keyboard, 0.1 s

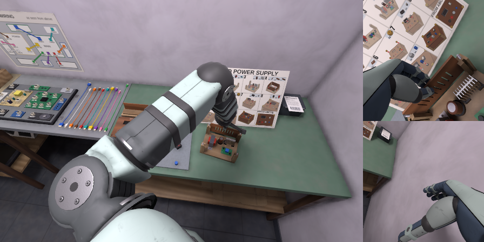R 520 216 -184, 0 100 0, 69 0 73, 81, tips 13 -10 103, 18 89 104, 3 90 105, -11 90 102. L 210 675 486, 1 100 -4, -39 -3 -92, 0, tips 12 -32 104, 19 -46 105, 5 -45 104, -8 -36 47. Base. Head 43 52. Camera 765, 0 79 62, 100 0 0

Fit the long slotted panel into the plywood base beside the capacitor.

L> f5
